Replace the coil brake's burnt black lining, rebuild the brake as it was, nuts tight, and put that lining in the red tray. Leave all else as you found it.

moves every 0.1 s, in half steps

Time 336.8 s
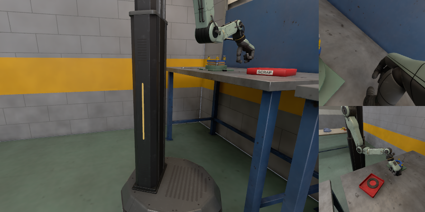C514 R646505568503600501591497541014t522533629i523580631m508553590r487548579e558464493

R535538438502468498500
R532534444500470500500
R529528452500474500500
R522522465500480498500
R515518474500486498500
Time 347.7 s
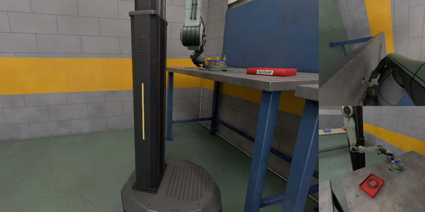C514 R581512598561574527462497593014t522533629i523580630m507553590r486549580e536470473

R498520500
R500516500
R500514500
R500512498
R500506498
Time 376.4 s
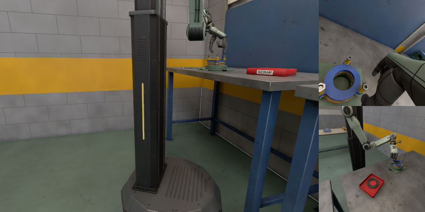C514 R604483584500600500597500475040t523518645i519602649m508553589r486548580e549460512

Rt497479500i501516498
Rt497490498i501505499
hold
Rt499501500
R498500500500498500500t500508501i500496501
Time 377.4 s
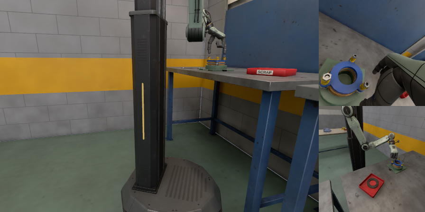C514 R601483585500600500600500492055t519507649i519609650m508553589r486548580e548461509

R490504501500472500500t500511500i500490500
R494506501500476500500t500505500i500490500
R496506500500480500500t500503500i500490500
R498506500502484500500t500503500i500497500
R500508500502490500500i500497500
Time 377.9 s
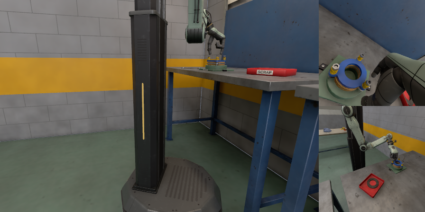C514 R600485585500600500599500512040t520516649i519597650m508553589r486548580e546464503

R500514498t500510499i501490499m500500499r500500499
R500516500t499500500i500498500m499500500r501500500
R500516500500500500500t500507499i500493499r500500499
R500512500t500497500i500504500m500500501r500500501
Ri500503500
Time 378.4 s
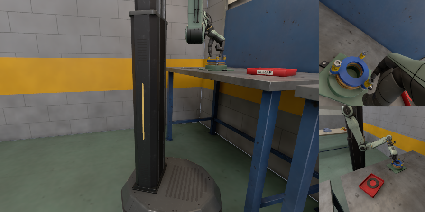C514 R600489585500600500599500513032t519521648i520592650m508553589r487548580e546464501

hold
hold
R498500498
R488500497
R479500496500498500500
R482500486500494500500
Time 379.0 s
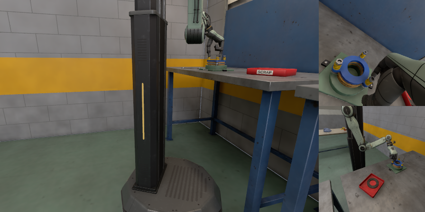C514 R598488584500600500599500514038t519518648i519597650m508553590r487548580e545465500

R487500475500490500500
R483500476500488500500i500495500
R476500483500488502500i500493500
R473500497500488502500i501492500
R477502509498488500500i502493500
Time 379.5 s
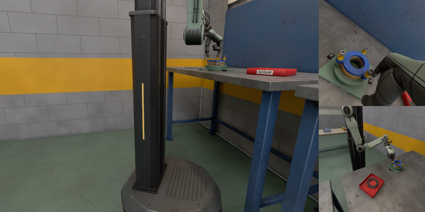C514 R593489579500600500597500524037t519518648i518596650m508553590r487548580e542467493

R484502520500488500500i502494500
R495500525500486500500i501498500
R508500521500486500500i500501500
R520500516500488502500i500504500
R525500505500488500500i499505500
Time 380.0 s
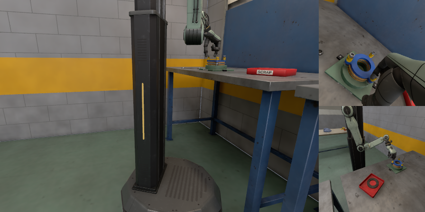C514 R592489585500600500594500535033t519518648i521587649m508553590r487548580e543466495

R528500495500488500500i499509500
R528502483500490500500i498509500
R525502471500490500500i497511500
R512502462500490500500i496508500
R498500462500490500500
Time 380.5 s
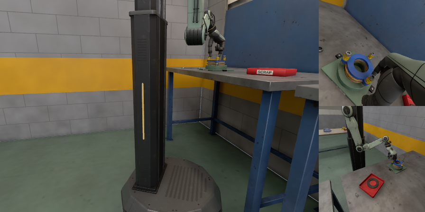C514 R598489581500600500589500546040t519518648i519601649m508553590r487548580e544467490

R485500472500490500500i499497500
R478500486500490500500i500496500
R476502501500488500500i501495500
R477502511500488500500i502493501
R484500522500486500500i502494501
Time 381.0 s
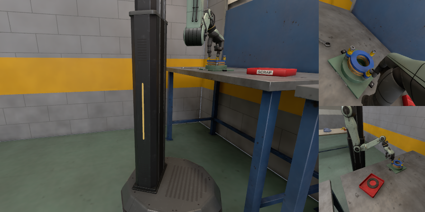C514 R594489576500600500584500554037t519518648i518594650m508553590r487548580e541469484

R491500531500484500500
R505502528500486500500
R522502518500488502500i500503500
R529500505500488502500i500503500
R530500495500488500500i499505500
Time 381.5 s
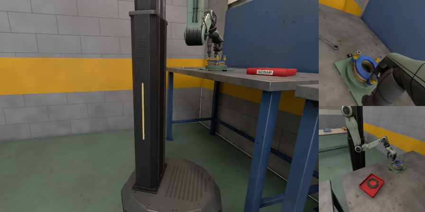C514 R595489582500600500576501565034t519518648i521590650m508553590r487548580e544468488

R528500483500490500500
R525500473500490500500i497506499
R514502464500490500500i497500499
R498500466500490500500i498496499
R485500476500490498500i499494500
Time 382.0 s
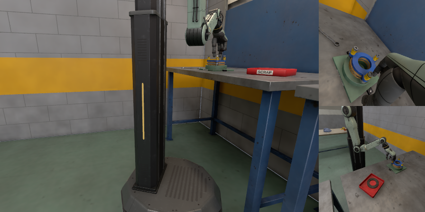C514 R600489576500600500568500573040t519518648i518601649m508553590r487548580e544469484

R476502485500488498500i501493500
R474500499500488500500i501494500
R477502511500488502500
R484502522500486502500
R497502527498486500500
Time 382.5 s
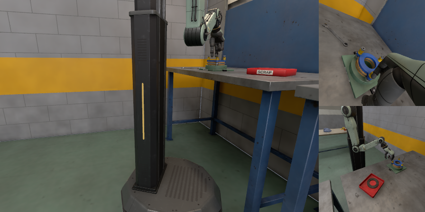C514 R595489576500600500559500580034t519518648i519590649m508553590r487548580e542469481

R511502525498488500500i500504501
R522502518500488502500i500506501
R531500509500488500500i499509501
R534500498500488500500i499509500
R532500484500490500500i497508500
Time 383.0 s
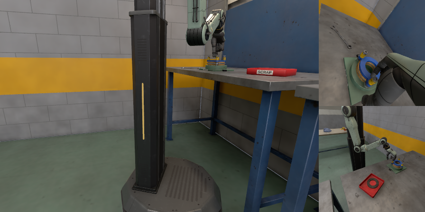C514 R599489580500600500548500588038t519518648i521597650m508553590r487548580e546468486

R525502473500490500500
R511500471500490500500
R497500472500490500500i500496500
R486500479500490500500i500495500
R478500486500488500500i501493500
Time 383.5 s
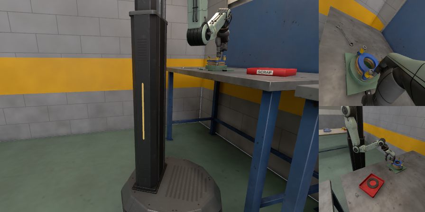C514 R602489573501600500540500592040t519518648i517602650m508553590r487548580e546468483

R474502499500486500500i502491500
R471502511500486502500i502492500
R479502525498486500500
R493502529498486500500i501502500
R513502525500486502500i500504500
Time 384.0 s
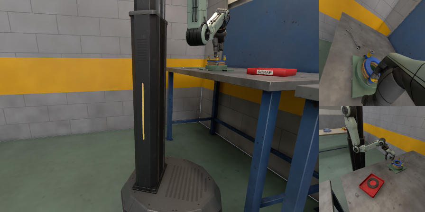C514 R597490577501600500528500596035t519518648i520591650m508553590r487548580e546468484

R524500517500488502500i500503500
R531498507500488500500i499505500
R534498500500490498500i498505500
R529500507i497502500
R519502512500500500500i498498500
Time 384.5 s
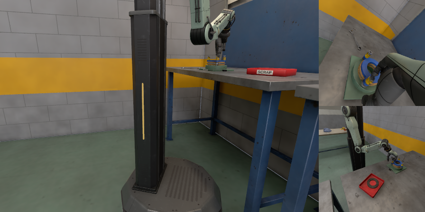C514 R604490580500600499518500598038t519518648i519597650m508553590r487548580e552467489

R509498509i499498500
Ri501498500
hold
R500500500
R500502498
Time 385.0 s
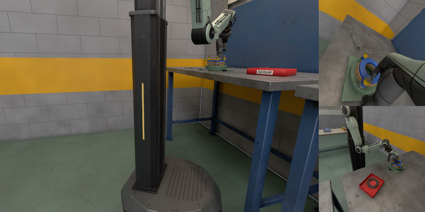C514 R605490581500600500519500598037t519518648i520595650m508553590r487548580e553466490

R491500491
R484498486
R496500482
R510500481
R511502477i500494500
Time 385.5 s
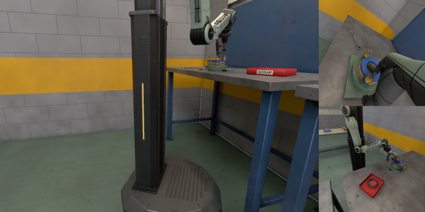C514 R604489578501600500519500598040t519518648i519601650m508553590r487548580e551467488

R505502473i500492500
R491500473i501491500
R479500478i502490500
R471500491i502491500
R470502503
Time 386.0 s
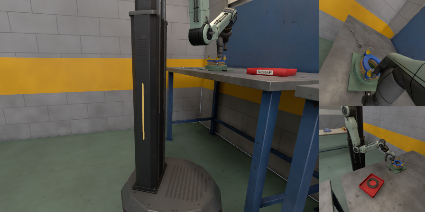C514 R602490572500600500519500598034t519518648i520590650m508553590r487548580e548468484

R478502515i501500500
R486500522i500504500
R499500524i499506500
R509500523i499506500
R520500518i498507500
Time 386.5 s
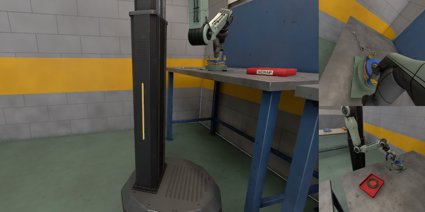C514 R599490577500600500518500598034t519518648i521590650m508553590r487548580e549468486

R529500511i498508500
R532500498i497507500
R526500485
R515500474i499498500
R505500473i500497500
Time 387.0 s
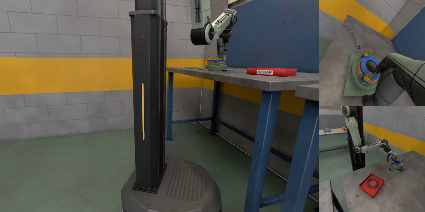C514 R605490576500600500519500598040t519518648i518601650m508553590r487548580e551467487

R506500479500500500500i501495500
R511500491i501493500
R511500511i501494500
R511500527i501498500
R506500521
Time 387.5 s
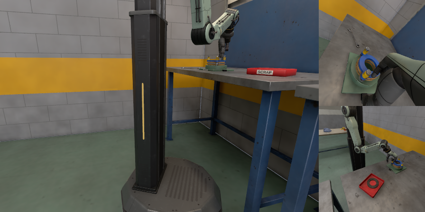C514 R608490577500600500519500598037t519518648i519594650m508553590r487548580e553467489

hold
R498500500
hold
R498500502500498500500t500501500i500499500
R494500515500484500500t500504500i500495500
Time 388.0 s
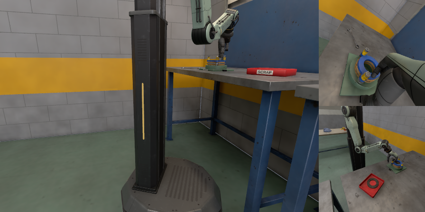C514 R607490578500600500518500598036t519518648i519594650m508553590r487548580e553466489

R487500528500470500500
R484500534502466500500t500504500i500496500
R484500532502466500500t500503500i500496500
R490498517500464502500t500503500i500496500
R498500504500464502500t500503500i500496500
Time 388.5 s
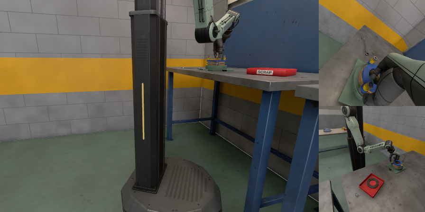C514 R604490585500600500486500599028t519523648i520587650m508553590r487548580e559464496

R502500500500466500500t500503500i500496500
R500498500500466500500t500503500i500496500
R500498500500464502500t500503500i500496500
R500500502500464500500t500504500i500496500
R500500502500466500500i500496500
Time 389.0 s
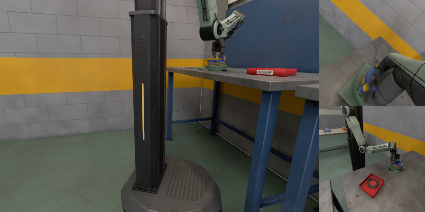C514 R604490585500600500453500588020t519528648i520582650m508553590r487548580e566460502

R500500500500466500500t500504500i500496500
R500498500500466500500t500504500i500496500
R500500500498468502500i501496500
R500500500498482502500t500504500i501495500
R500500500500498500500t500504500i501496500
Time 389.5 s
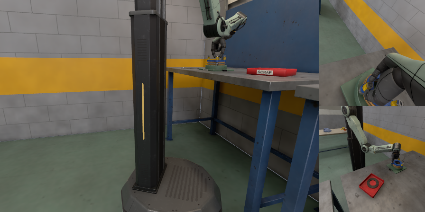C514 R604490586500600500430500572012t520533648i521576650m508553590r487548580e572456508

R500500498500510500500t500504500i500496500
R500500498500522500500t500504500i500496500
R500500498500544498500t500504500i500498500
R500500498500566498500t500504500i500501500
R500500498500574500500t500499500i500498500
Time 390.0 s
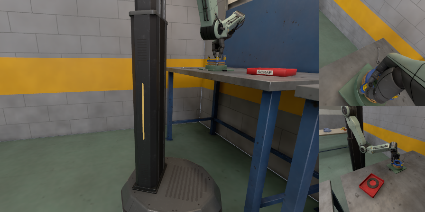C514 R604490585500600500458500591006t519538649i521573651m508553590r487548580e565460501

R500500498502574500500t501513496i502483495m500500498r500500498
R500500498502572500500t503527490i505469487m500499496r500500496
R500500498500572498500t505537483i508460479
R500500498500572498500t505536484i506462480m500500496r500500496
R500500498500572498500t507536484m500500496r500500497
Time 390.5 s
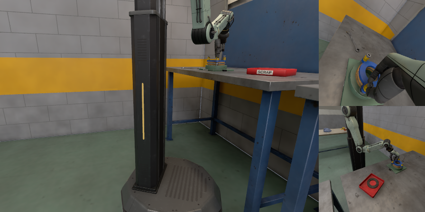C514 R603490585500600500527500596001t517541648i524570650m508552586r487548576e552466492

R502500498500570498500m500500496r500500497
R504500496500568500500i506463481m500500496r500500497
R504500496498568500500t509536483m500500496r500501497
R502500496498568498500
R499500494498550498500i507463481m500500497r500501497
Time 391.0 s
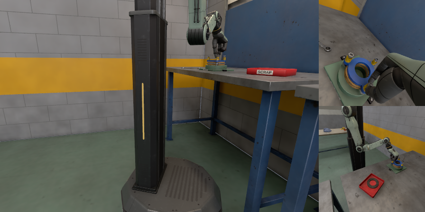C514 R604490586500600501577500564001t520541648i522570650m508552580r487549571e547467492

R500500496498522500500
R500500496498506500500t504535484m500501498r500501498
hold
Rm500501498r500502499
R500500496498504500500
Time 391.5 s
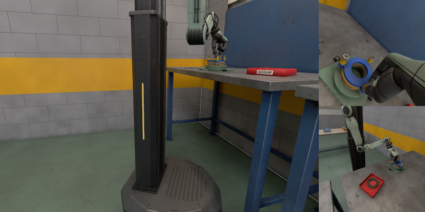C514 R604490585501600501586499550002t521541648i522570650m508554576r487551568e546467493

R500500496498514500500
R500500496498524502500
R500500496498532502500
R498500496498540500500
R498500496498546500500
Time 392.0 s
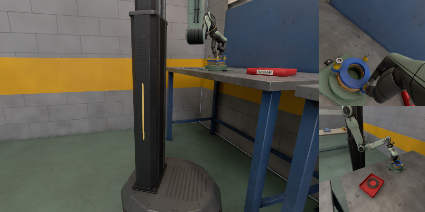C514 R604490585501600501596499527002t521541648i522570650m508554575r487552568e546465498

R498500496496548502500
R498500496496550502500
R498500496498536502500
R497500494498516502500
hold
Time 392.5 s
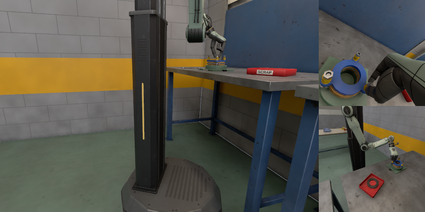C514 R604490586501600501600499492002t519541648i522570650m508554575r487552568e547463506

hold
R497500494498498500500t504526490i505472488
R497500494498492502500t501508498i501492498
R497500494498480502500t499500500i501500500
R497500494498468502500t499500500i501500500
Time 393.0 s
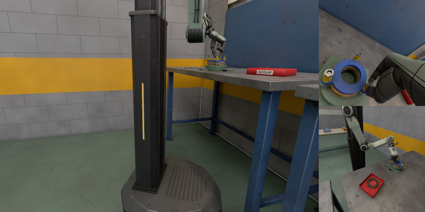C514 R604490585501600501600499499004t520540648i522572651m508554575r487552568e547463504

R498502496498448502500t499500499i500500499
R500502498498430500500t500499499i500500499
R500502500498424500500t500496499i499502499
R500502500500426500500t500493500i499506499m500500502r500498504
R500500500500430502500t500493501i499506500m500499508r500499506
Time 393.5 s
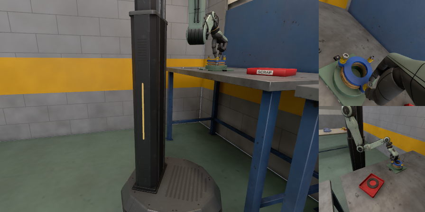C514 R604490585501600500582500557010t519536647i521576650m508554576r487551569e547467493

R500500500500432502500t500497501i499504500m500499506r500499506
R500500500502430500500i499501500m500499509r500499506
R500500500502430500500i500499500r500498505
R500500500500430502500m499500506r500499504
R502500502500428502500
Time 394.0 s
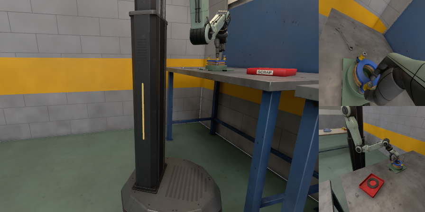C514 R604490585501600500530500595014t519533648i520580650m508552587r487549578e552466491

R502500502500426502500r500500502
R500500500500424500500m500500501
R500500500500422500500
R500500502500420502500
R502498502498420502500
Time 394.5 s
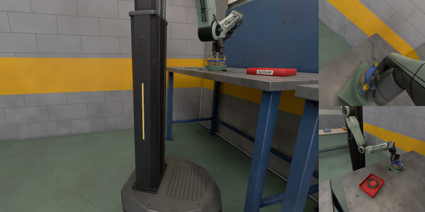C514 R604490585501600501458500591014t519533648i521580650m508552589r487549580e565461501

R500498500498444502500
R500498500500476502500
hold
hold
Rt500499500
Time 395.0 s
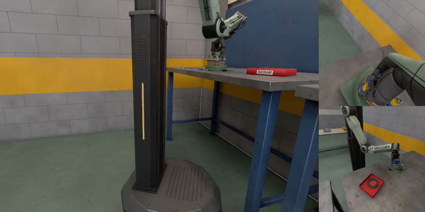C514 R604490585500600501436499577014t519533648i521580650m508552589r487549580e570457506

R500502500498502500500t500503500i500497500
Rt500504500i500496500
R500500500500502500500i500496500
Rt500503500i500496500
R500498500500504500500t500503500i500496500
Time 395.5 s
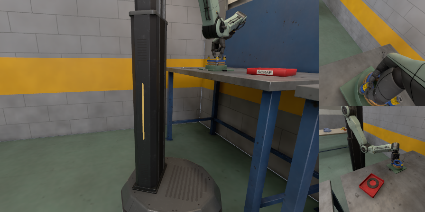C514 R604490585500600500438500578008t519537648i521575650m508552589r487549580e570457506

R500500500500512500500i500495500
R500500500500522500500t500503500i501495500
R500500498500536500500t500499500i500499500
R500500498500548500500t501513496i502486495m500500499r500500498
R500500498500556500500t503527490i505473488m500500496r500500496
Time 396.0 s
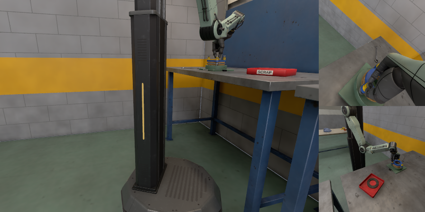C514 R604490585499600500461500592004t519539648i521572650m508552589r487549580e565461501

R500500498500556498500t505537483i507463481
R500500498500556498500t507536484m500500496r500500496
R500500498500552500500t509535484m500500496r500500497
R502500498500532498500t513535484i504465482m500500496r500500497
Rm500500496r500500497
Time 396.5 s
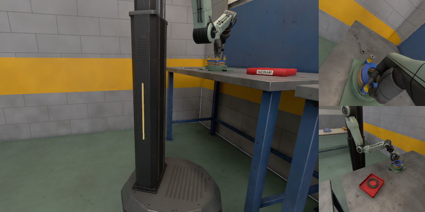C514 R603490585500600500507500600000t511543647i524569649m508552582r487549574e555465494

R506500499500502500500t517535484m500500496r500501497
hold
Rt513527490i503474488r500500498
R504500498500500498500t504510498i500491497m500500501r500499500
Rt499500500i501500500m500500502r500499501
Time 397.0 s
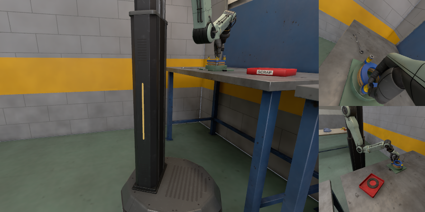C514 R603490585499600500508500600000t512541647i523570650m508552579r487549570e555465493

Rt500500499i501500500r500500502
Rt500500499i500500499
R504500500t500499499i499500499
Rt500497500i499501499
Rt503492501i499506500m500500503r500500502
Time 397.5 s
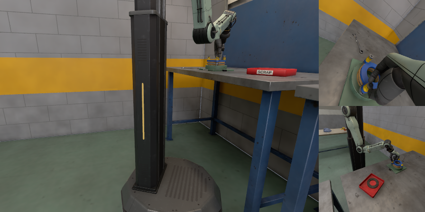C514 R604490585500600500508500600004t511539646i523573650m508552580r487549572e555465493

Rt505490502i497511500m500500506r500499505
Rt506488502i496515500m500500507r500499506
Rt504489501i497513500m500500503
Rt503489500i499511500m500500503r500500503
Rt502491500
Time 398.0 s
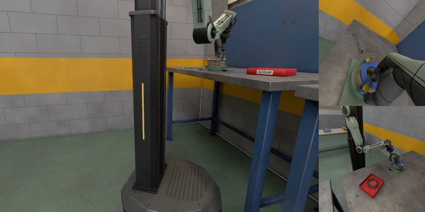C514 R604490585500600500508500600029t518523648i519592650m508552587r487548579e555465494

Rm500500502
hold
hold
R500498500
R500488500
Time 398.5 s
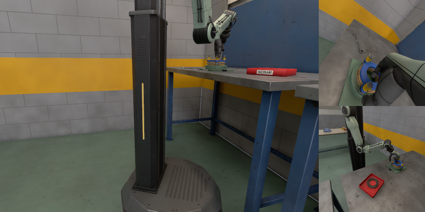C514 R604489585500600500508500600037t519518648i520595650m508552589r487548580e555465494

R500478500
R500470502
R497468506
R489472525
R483478548
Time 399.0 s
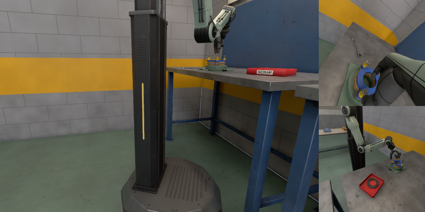C514 R602482589500600500508500600037t519518648i520595650m508552589r487548580e557464497

R477486567
R473494578
R474500573
R477504561
R484516540
